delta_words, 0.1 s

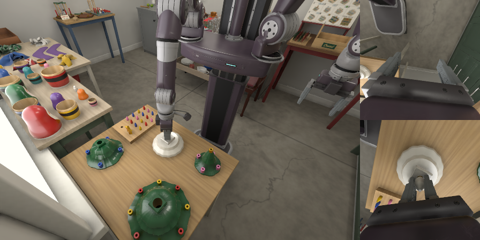R -51 576 485, 0 100 0, 1 0 -100, 23. L 513 378 466, -1 100 1, 77 1 -64, 94. Base. Camera 1429, 1 70 71, 100 -1 0

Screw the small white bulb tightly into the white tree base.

R down 1 cw 1 close 23 L right 0
